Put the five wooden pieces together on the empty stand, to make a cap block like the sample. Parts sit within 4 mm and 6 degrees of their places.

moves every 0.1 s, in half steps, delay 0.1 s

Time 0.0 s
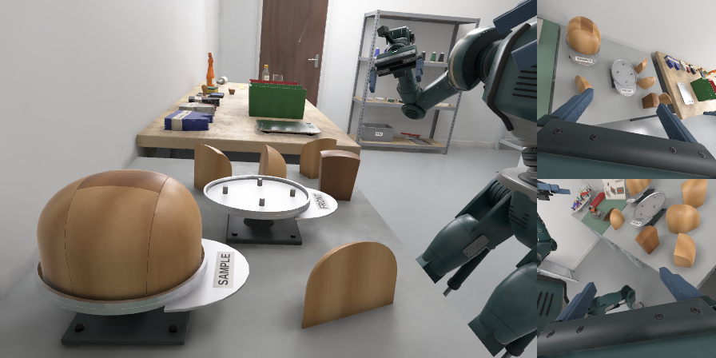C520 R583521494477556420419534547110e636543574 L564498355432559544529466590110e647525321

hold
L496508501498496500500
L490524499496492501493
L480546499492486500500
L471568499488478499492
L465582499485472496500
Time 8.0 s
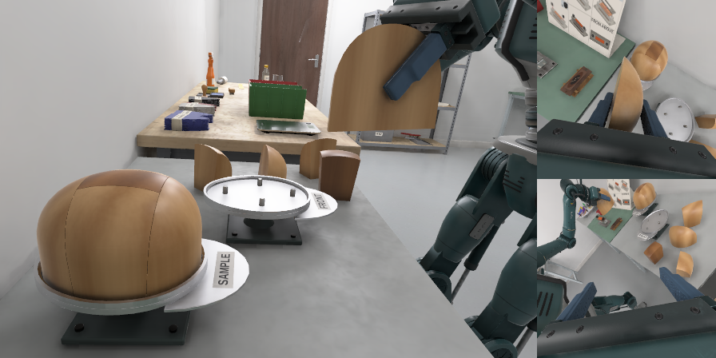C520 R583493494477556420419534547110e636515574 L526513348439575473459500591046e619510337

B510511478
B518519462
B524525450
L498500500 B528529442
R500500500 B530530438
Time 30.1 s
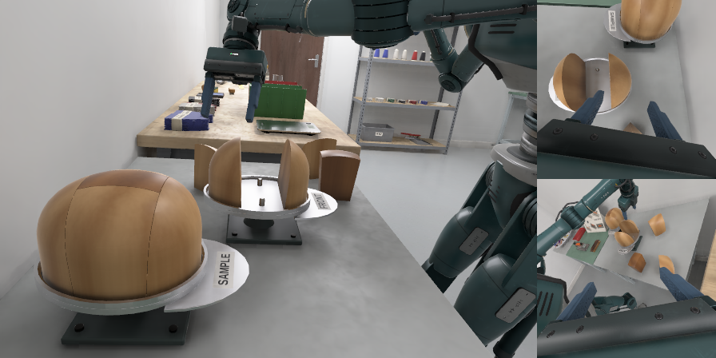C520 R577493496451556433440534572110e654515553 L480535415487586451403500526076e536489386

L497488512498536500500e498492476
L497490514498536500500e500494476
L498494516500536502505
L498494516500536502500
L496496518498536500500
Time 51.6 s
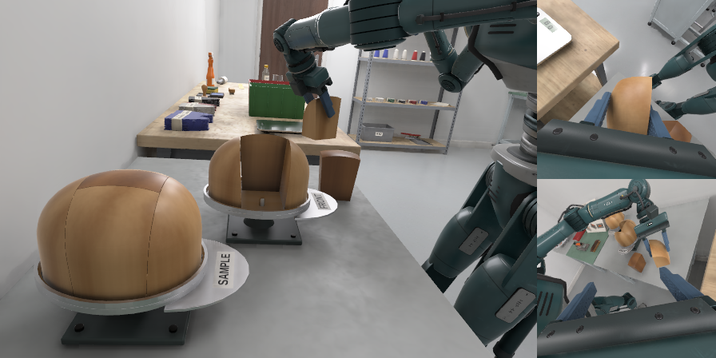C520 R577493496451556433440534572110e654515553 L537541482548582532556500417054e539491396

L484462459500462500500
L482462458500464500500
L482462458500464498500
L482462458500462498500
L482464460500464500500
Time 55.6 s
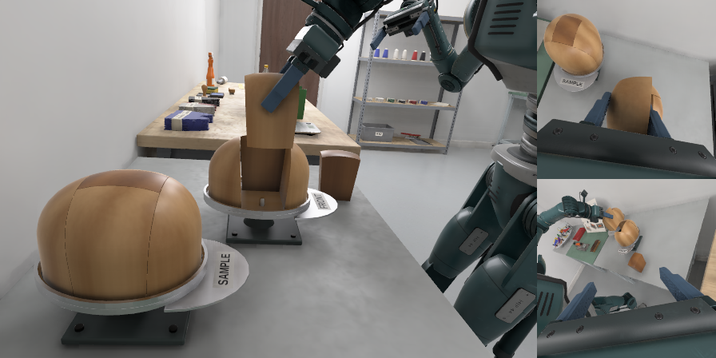C520 R577493496451556433440534572110e654515553 L497525389442581499496499600054e559473321

hold
hold
L496510500498498502500
L494526501
L496540500498498500500
L498548498
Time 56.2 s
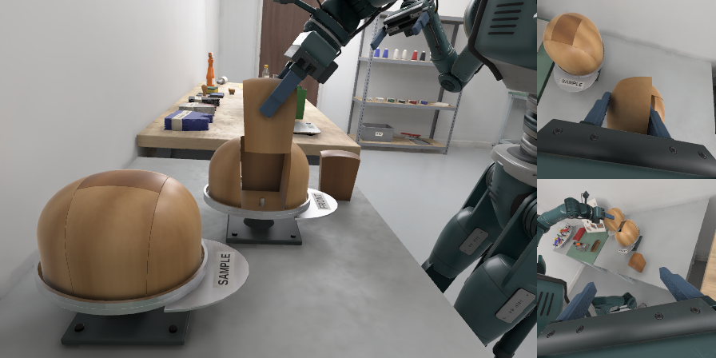C520 R577493496451556433440534572110e654515553 L496528389441581498496500600054e558474321

L500552500e494510505
L500552500
L502552500
L502552500
L500540500
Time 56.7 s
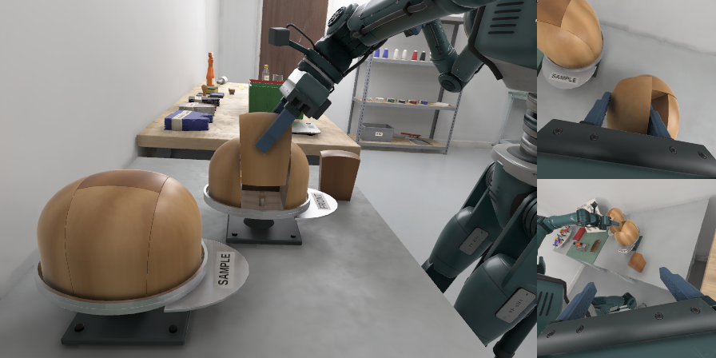C520 R577493496451556433440534572110e654515553 L495541389441581497495500600054e556478323

L500530500
L502522500
L500518500
L500518500
L500516498
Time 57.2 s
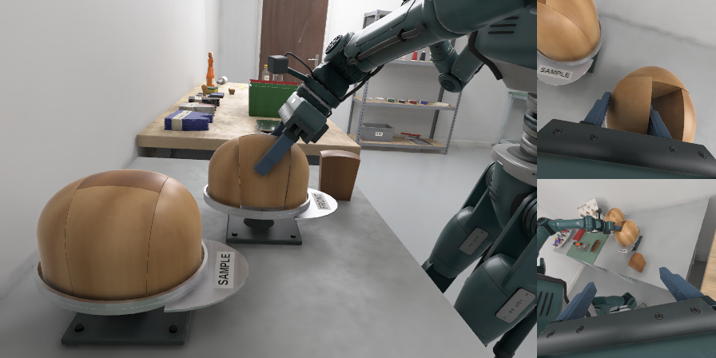C520 R577493496451556433440534572110e654515553 L496551389441581497495500600054e555481325

L500508498
hold
hold
L500502498500498500517
hold
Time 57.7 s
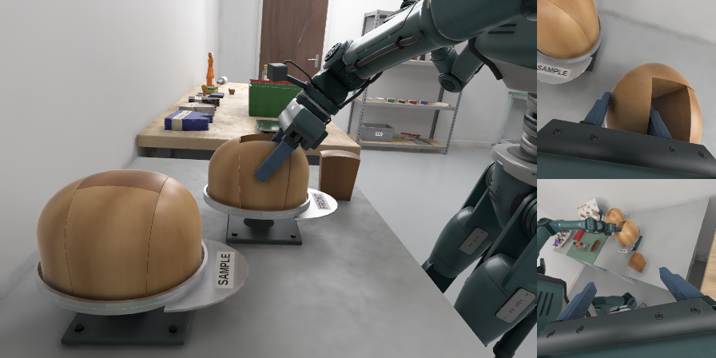C520 R577493496451556433440534572110e654515553 L496553389441581497495500600054e555482325

L500502498
hold
hold
hold
L510486501
L524468502
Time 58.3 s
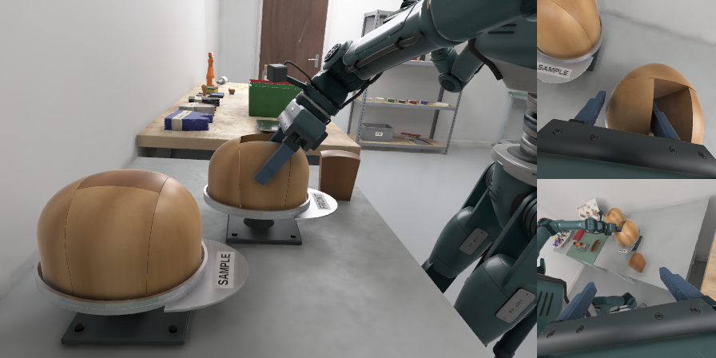C520 R577493496451556433440534572110e654515553 L496553389441581497495500600071e555482325

L536450502e513478485
L543438504e514472483
L547436503500502498500
L545442506500504498503
L537460512500512496500
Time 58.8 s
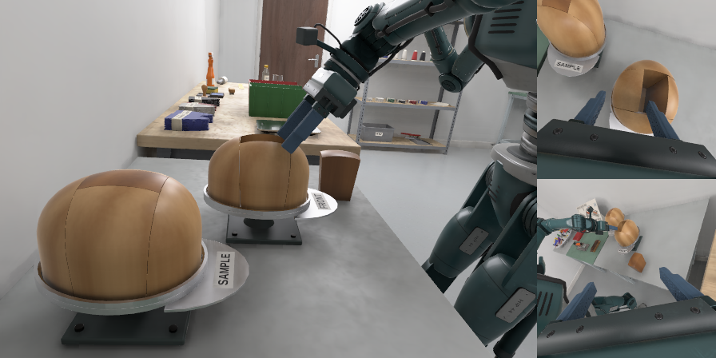C520 R577493496451556433440534572110e654515553 L507538390442581498496500600072e559477321

L528482521499522494503
L523494528499530492500
L523500532499534490503
L523500532499536490500
L525500532499536490504
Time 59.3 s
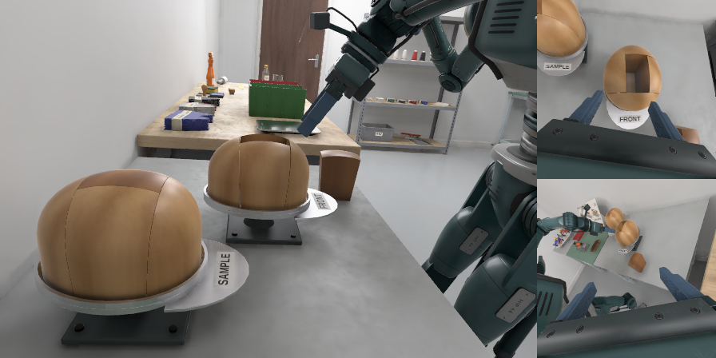C520 R577493496451556433440534572110e654515553 L514534396448585510520500598080e561475318

L525500532499536494500
L523500532500538498503
L525500532500538500500e498494500
L523500532500536502503
L523500534502538502500
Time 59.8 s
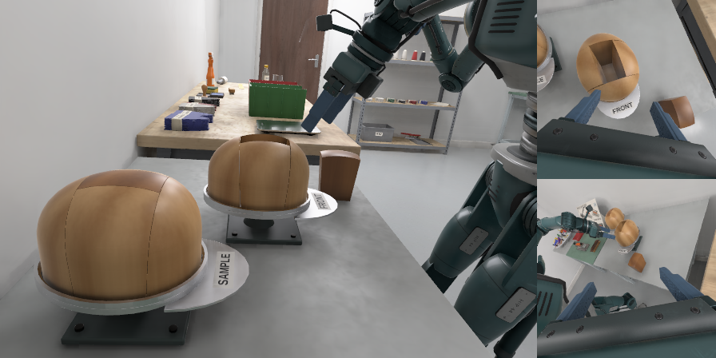C520 R577493496451556433440534572110e654515552 L521534405458587526552500585090e562474318

L525500534504538504504
L523498532507536505500
L523498532507536505503
L523500532509536507500
L523502532511536507503
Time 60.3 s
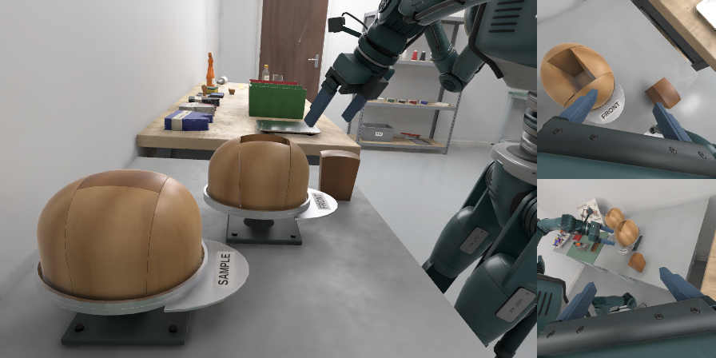C520 R577493496451556433440534572110e654515552 L527534414466584543579500562097e562475318

L523504530511534507500
L521506528513534507503
L521508528517534506500
L521508526519532506503e504502498
L521508526519530506500
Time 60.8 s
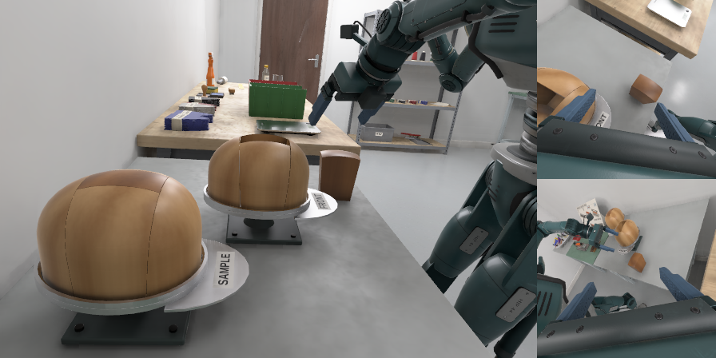C520 R577493496451556433440534572110e654515552 L533536421477576560593500536103e564477317

L521510526519532506500
L522512524520532504500
L518510522520530502504
L514506519516524502500
L512504515512518503500
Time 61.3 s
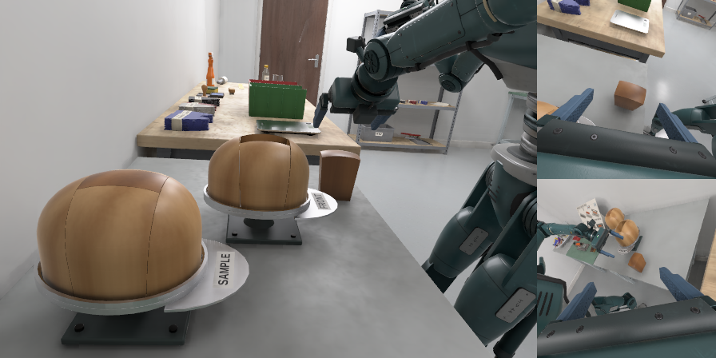C520 R577493496451556433440534572110e654515553 L539538428495563577600500507110e563479317

L509504509508512501500
L505504506504508500500
L504502502502504500500
L502500502502502500500
hold
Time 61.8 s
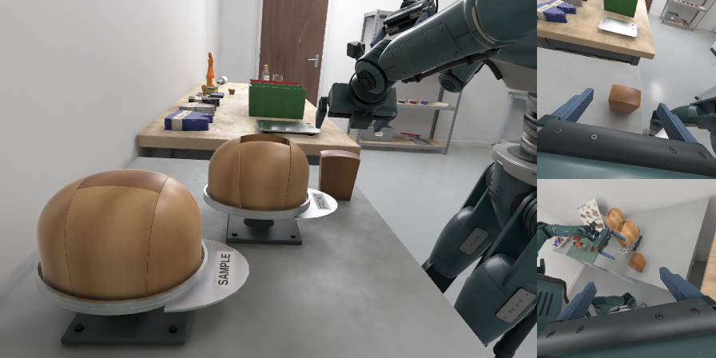C520 R577493496451556433440534572110e654515553 L541539431503558582600500496110e562482318

hold
hold
L503510508500502500500
L506522520
L507534531500502502500
L508542539
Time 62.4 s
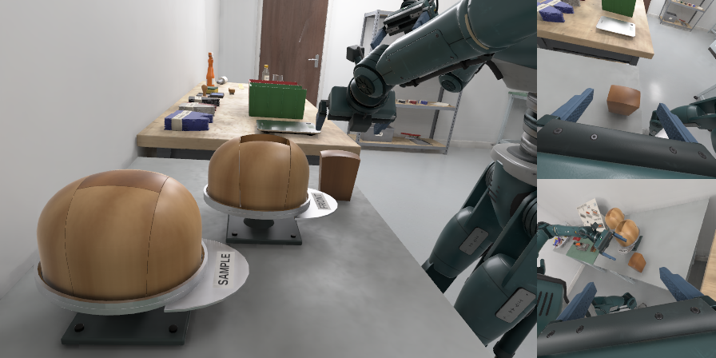C520 R577493496451556433440534572110e654515553 L542542433504557582600500495110e560483320

L506548542e457508548
L504550542e457508552
L502544536498500500500e466514547
L501538530e474514541
L500528522
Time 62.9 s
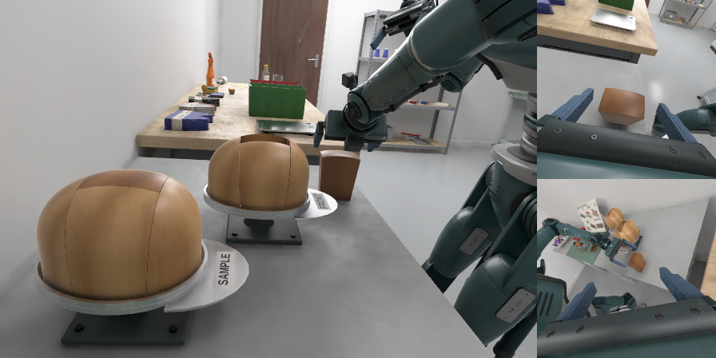C520 R577493496451556433440534572110e654515553 L543554444504558582600501494110e550487332

L500520516
L499512508
hold
hold
L500498500500500500460
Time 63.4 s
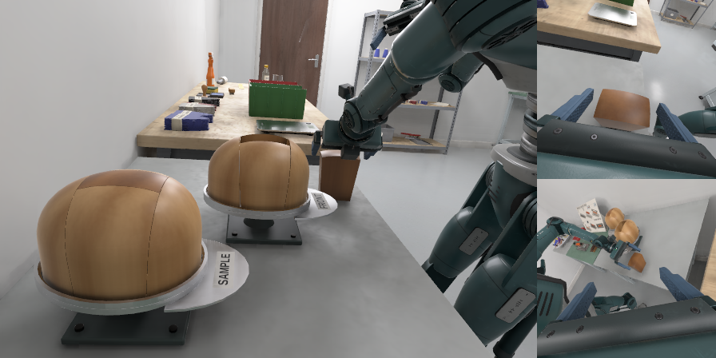C520 R577493496451556433440534572110e654515553 L543559447504558581600501494110e547489338

L500498500500500500460
L500500500500500500460
L500500500500500500460
L500500500500500500460
L500500500500500500490
